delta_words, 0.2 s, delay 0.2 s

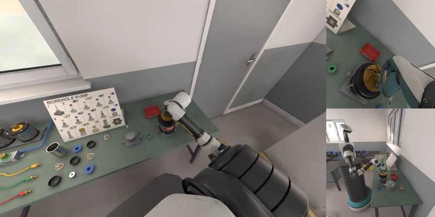R 36 546 489, 0 100 0, -40 0 92, 0, tips 18 37 106, 18 60 108, 6 45 63, -10 42 57, -22 41 51. Base. Head -35 45. Camera 716, 0 71 70, 100 0 0

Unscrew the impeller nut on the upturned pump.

R left 3 down 1 ccw 46 close 1t502517489i504482489m500500500r500500500l501500500 B500500500
